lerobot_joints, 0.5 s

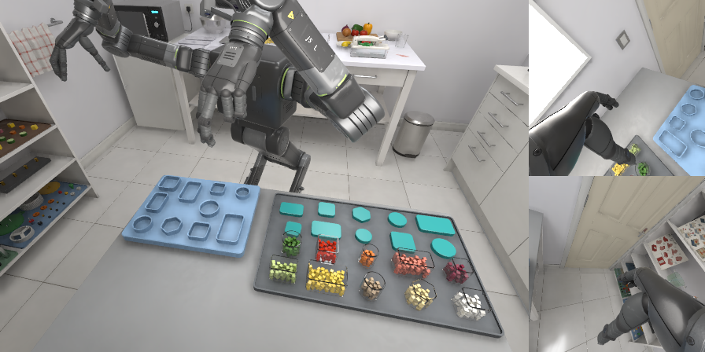R joints 120 64 -71 110 -98 110 -121, 413 -337 369, 0 0 -100, 94 -34 0, 96, tips 15 -12 123, 21 106 124, 4 106 125, -13 107 122, -28 104 102. L joints 105 42 -50 93 71 -113 41, 491 244 398, 0 0 -100, -100 0 0, 94, tips 15 8 124, 24 -98 126, 6 -102 125, -10 -40 66, -22 -39 60. Torso joints 277. Base. Camera 832 528 644, -66 -39 -65, -51 86 0
{"right_j1.pos": 120.4, "right_j2.pos": 64.3, "right_j3.pos": -71.2, "right_j4.pos": 109.8, "right_j5.pos": -98.1, "right_j6.pos": 110.4, "right_j7.pos": -121.2, "right_grip.pos": 100, "right_thumb_x.pos": 15.0, "right_thumb_y.pos": -12.0, "right_thumb_z.pos": 123.1, "right_index_x.pos": 21.1, "right_index_y.pos": 105.7, "right_index_z.pos": 124.2, "right_middle_x.pos": 4.0, "right_middle_y.pos": 106.3, "right_middle_z.pos": 125.3, "right_ring_x.pos": -12.5, "right_ring_y.pos": 106.7, "right_ring_z.pos": 121.6, "right_little_x.pos": -28.1, "right_little_y.pos": 104.4, "right_little_z.pos": 102.2, "left_j1.pos": 104.9, "left_j2.pos": 41.9, "left_j3.pos": -49.9, "left_j4.pos": 93.0, "left_j5.pos": 71.5, "left_j6.pos": -112.6, "left_j7.pos": 40.9, "left_grip.pos": 97, "left_thumb_x.pos": 15.2, "left_thumb_y.pos": 8.5, "left_thumb_z.pos": 123.8, "left_index_x.pos": 23.9, "left_index_y.pos": -98.2, "left_index_z.pos": 125.7, "left_middle_x.pos": 5.9, "left_middle_y.pos": -102.0, "left_middle_z.pos": 125.3, "left_ring_x.pos": -10.0, "left_ring_y.pos": -40.0, "left_ring_z.pos": 66.1, "left_little_x.pos": -21.6, "left_little_y.pos": -38.8, "left_little_z.pos": 60.3, "t1.pos": 276.6, "forward.pos": 0.0, "left.pos": 0.0, "turn_left.pos": 0.0}

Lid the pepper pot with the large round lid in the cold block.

{"right_j1.pos": 120.4, "right_j2.pos": 64.3, "right_j3.pos": -71.2, "right_j4.pos": 109.8, "right_j5.pos": -98.2, "right_j6.pos": 110.4, "right_j7.pos": -121.2, "right_grip.pos": 100, "right_thumb_x.pos": 14.9, "right_thumb_y.pos": -12.0, "right_thumb_z.pos": 123.1, "right_index_x.pos": 21.1, "right_index_y.pos": 105.6, "right_index_z.pos": 124.3, "right_middle_x.pos": 3.9, "right_middle_y.pos": 106.3, "right_middle_z.pos": 125.3, "right_ring_x.pos": -12.6, "right_ring_y.pos": 106.7, "right_ring_z.pos": 121.6, "right_little_x.pos": -28.2, "right_little_y.pos": 104.3, "right_little_z.pos": 102.2, "left_j1.pos": 109.4, "left_j2.pos": 61.0, "left_j3.pos": -56.0, "left_j4.pos": 99.2, "left_j5.pos": 84.7, "left_j6.pos": -105.7, "left_j7.pos": 31.5, "left_grip.pos": 73, "left_thumb_x.pos": 15.2, "left_thumb_y.pos": -4.3, "left_thumb_z.pos": 124.8, "left_index_x.pos": 23.8, "left_index_y.pos": -90.7, "left_index_z.pos": 125.6, "left_middle_x.pos": 5.9, "left_middle_y.pos": -91.3, "left_middle_z.pos": 125.3, "left_ring_x.pos": -9.9, "left_ring_y.pos": -40.0, "left_ring_z.pos": 65.7, "left_little_x.pos": -21.0, "left_little_y.pos": -38.8, "left_little_z.pos": 58.9, "t1.pos": 276.5, "forward.pos": 0.0, "left.pos": 0.0, "turn_left.pos": 0.0}
